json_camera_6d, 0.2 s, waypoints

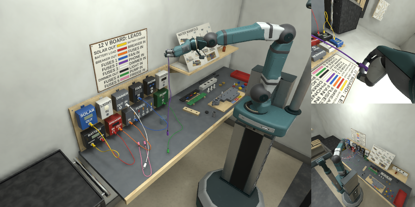R 57 -271 1199, -73 -9 68, -63 46 -62, 2, tips 17 34 106, 18 58 107, 6 45 62. Base. Camera 1951, 0 -82 -57
{"arm": {"position": [0.057, -0.271, 1.199], "rotation": [0.255, 0.884, 0.391, -0.632, 0.459, -0.625], "gripper": 0.002, "thumb": [0.017, 0.034, 0.106], "index": [0.018, 0.058, 0.107], "middle": [0.006, 0.045, 0.062]}, "base": [0.000, 0.000, 0.000]}

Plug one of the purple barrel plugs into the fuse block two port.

{"arm": {"position": [0.057, -0.271, 1.199], "rotation": [0.256, 0.884, 0.391, -0.632, 0.459, -0.625], "gripper": 0.000, "thumb": [0.018, 0.040, 0.103], "index": [0.019, 0.051, 0.103], "middle": [0.006, 0.045, 0.062]}, "base": [0.000, 0.000, 0.000]}
